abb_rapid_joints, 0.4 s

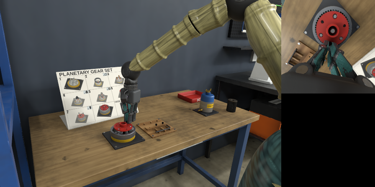R joints 145 4 20 96 -18 -53 98, 765 -76 79, 0 1 -100, 95 31 0, 9. Torso joints 469. Base. Camera 66 376 473, 77 -56 -31, -58 -81 3
MoveAbsJ [144.9,3.9,20.2,96.1,-17.9,-52.6,97.6], vmax, fine, tool0;
g_MoveTo 8.6;
Set_torso [469.4];
Set_base [0.0,0.0,0.0];

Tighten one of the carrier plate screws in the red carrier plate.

MoveAbsJ [147.5,-1.8,14.5,97.5,-7.7,-51.2,120.0], vmax, fine, tool0;
g_MoveTo 23.5;
Set_base [0.1,0.0,0.0];
